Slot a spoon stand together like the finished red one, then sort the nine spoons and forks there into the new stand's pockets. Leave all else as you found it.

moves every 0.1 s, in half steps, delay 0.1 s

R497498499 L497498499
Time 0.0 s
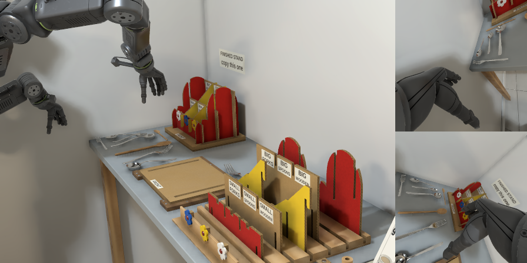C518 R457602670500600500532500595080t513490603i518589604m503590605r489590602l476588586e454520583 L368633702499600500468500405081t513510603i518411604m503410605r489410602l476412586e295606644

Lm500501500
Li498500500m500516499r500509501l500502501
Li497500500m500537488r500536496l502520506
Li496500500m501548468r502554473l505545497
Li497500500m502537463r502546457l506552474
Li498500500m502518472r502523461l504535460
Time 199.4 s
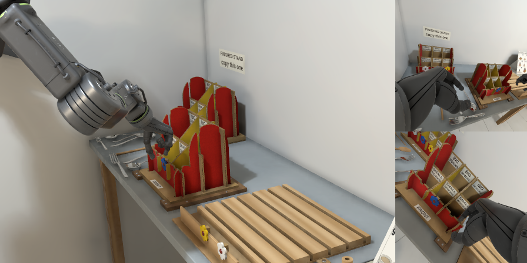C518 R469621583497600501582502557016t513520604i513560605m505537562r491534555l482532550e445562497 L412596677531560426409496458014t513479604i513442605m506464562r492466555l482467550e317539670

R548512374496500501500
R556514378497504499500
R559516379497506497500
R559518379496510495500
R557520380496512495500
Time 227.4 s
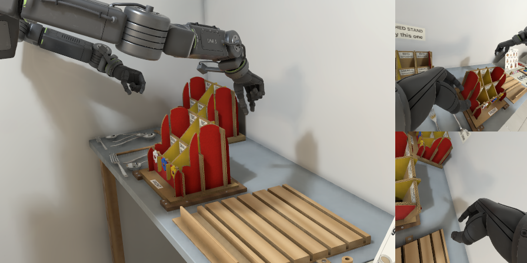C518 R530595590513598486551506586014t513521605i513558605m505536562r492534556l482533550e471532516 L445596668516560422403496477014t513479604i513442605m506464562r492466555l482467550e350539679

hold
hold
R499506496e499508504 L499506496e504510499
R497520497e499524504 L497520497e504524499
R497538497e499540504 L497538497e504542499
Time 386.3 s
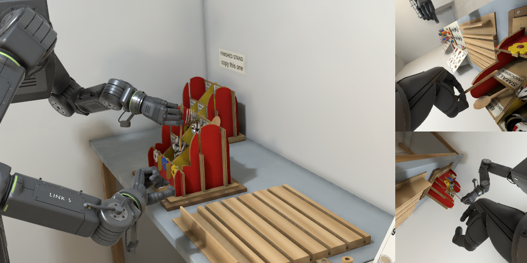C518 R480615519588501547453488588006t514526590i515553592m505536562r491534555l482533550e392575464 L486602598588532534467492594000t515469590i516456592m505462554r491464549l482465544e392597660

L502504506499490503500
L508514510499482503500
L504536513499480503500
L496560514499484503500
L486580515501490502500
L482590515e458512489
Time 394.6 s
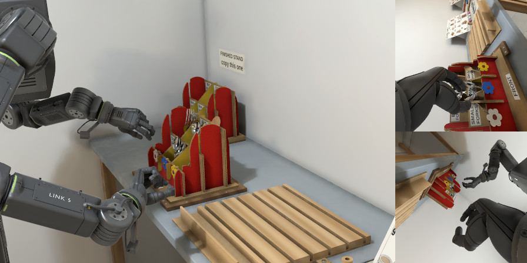C518 R480615519588501547453488588006t514526590i515553592m505536562r491534555l482533550e392575464 L457617613551572547419521555025t512480604i519444605m505441605r492466555l482467550e356602648

L513512521480482504500t500497500i500505500m500505500
L513514521481482506500t500497500i500505500m500505500
L515514520481482506500t500497500i500505500m500505500
L518518521483486506500t500496500i500504500m500505500
L522524520485488505500t500496500m500505500
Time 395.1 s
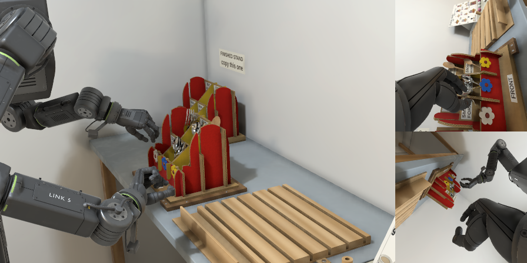C518 R480615519588501547453488588006t514526590i515553592m505536562r491534555l482533550e392575464 L460620617542580542412525540014t513476604i520451605m505449605r492466555l482467550e357603645

L521528518489492504500t500496500
L520526514t500496500
L518524511t500496500
L516522509t500496500
L511526507t500497499i500502499m500502499
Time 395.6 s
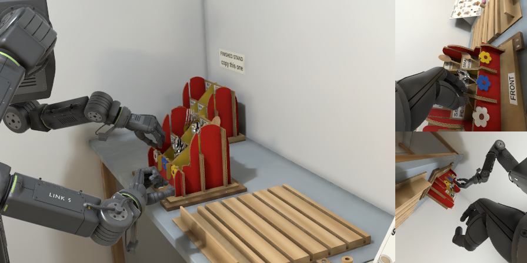C518 R480615519588501547453488588006t514526590i515553592m505536562r491534555l482533550e392575464 L465626620538584539410526534005t513471604i520453605m505453605r492466555l482467550e360604645

L503530503t500500501i501500500m501500500
L499530503t500499500i500501500m500501500e498500501
L498524501t501493498i499503499m500503499r500500499l501500499e498500501
L498518501t500499500i500499500m500500501r499500500l500500501
L498514501i500499500m500499500
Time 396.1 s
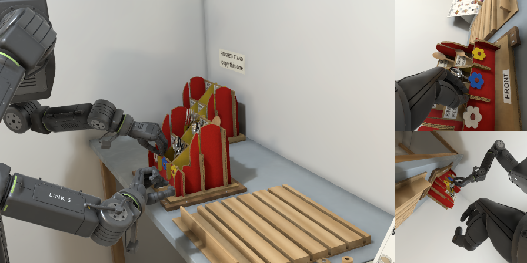C518 R480615519588501547453488588006t514526590i515553592m505536562r491534555l482533550e392575464 L466632620539584539410526534000t513466604i519455605m505455605r492466555l482467549e360604644

L499512503m500498501r500500501
Li501497501
hold
Li502497502
Li502496502
Lt500502501
Lt500501501
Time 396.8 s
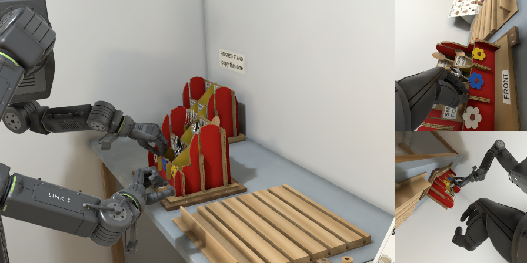C518 R480615519588501547453488588006t514526590i515553592m505536562r491534555l482533550e392575464 L466633620539583539410527534001t513467604i519455605m505453605r492466556l482467550e360604644

Lt501500500i502495502
Lt500499500
hold
Li503494502
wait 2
Li503493501
hold
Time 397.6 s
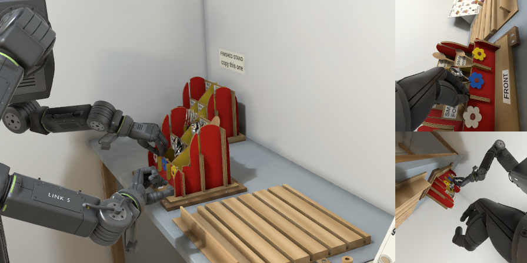C518 R480615519588500547453488588006t514526590i515553592m505536562r491534555l482533550e392575464 L465632620539583539410527534001t513468605i520455605m505453605r492466556l482467550e360604644

L500506500
L495488497i502493502
L488464496t500503500i502490502m500497500
L481440494t500509500i500488500m500492500
L467428490t500514500i499490499m500487500
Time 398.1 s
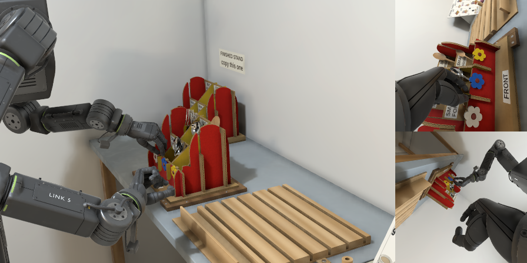C518 R480615519588501547453488588006t514526590i515553592m505536562r491534555l482533550e392575464 L465630620539584539410526534005t512468605i522448606m505453605r492466556l482467550e360604644

L446426484t500517500i498489499m500484500
L427430478t500519500i498487500m500482500
L415436474t500517500i499486500m500483500
L423448477500498500500
L451470487t500506499
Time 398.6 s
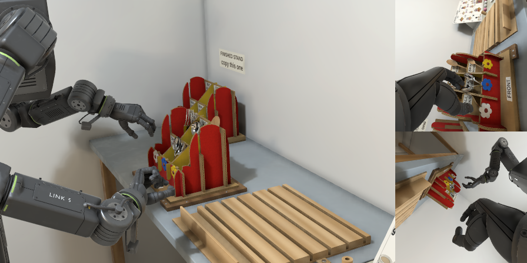C518 R480615519588501547453488588006t514526590i515553592m505536562r491534555l482533550e392575464 L453615616539584539410526535048t512491605i520430606m505430606r492466556l482467550e352602644

L479488494e487496500
hold
hold
hold
Rt500496500i500503500
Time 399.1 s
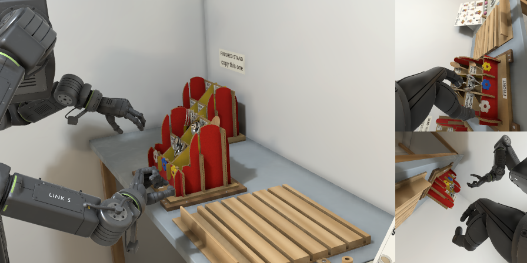C518 R480615519588501547453488588006t514526590i515553592m505536562r491534555l482533550e392575464 L447611614538584539409526534059t512497604i520425606m505425605r492466556l482467550e348601643

Rt500491501i499509500
Rt499486501i498514500
Rt498484504i498517504
Rt499485506i499514506
Ri499510505
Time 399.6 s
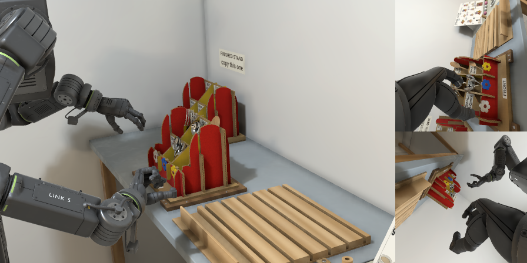C518 R480615519588501547453488588025t513513592i513566593m505536562r491534555l482533550e392575464 L447611614538584539409526534059t512497604i520425606m505425605r492466556l482467550e348601643

Rt500494503i500504503
hold
hold
hold
hold
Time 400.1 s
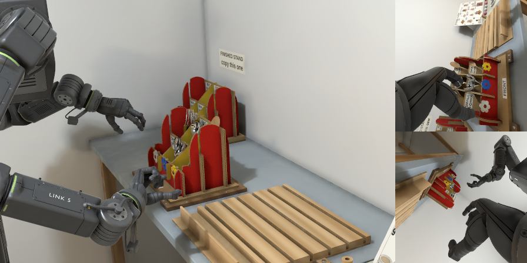C518 R480615519588501547453488588040t513503597i512575598m505536562r491534555l482533550e392575464 L447611614538584539409526534059t512497604i520425606m505425605r492466556l482467550e348601643

hold
hold
hold
hold
hold
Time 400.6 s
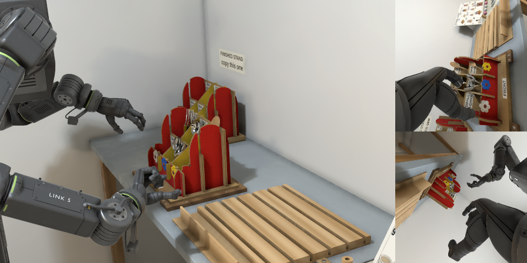C518 R480615519588501547453488588040t513503597i513575598m505536562r491534555l482533550e392575464 L447611614538584539409526534059t512497604i520425606m505425605r492466556l482467550e348601643

done
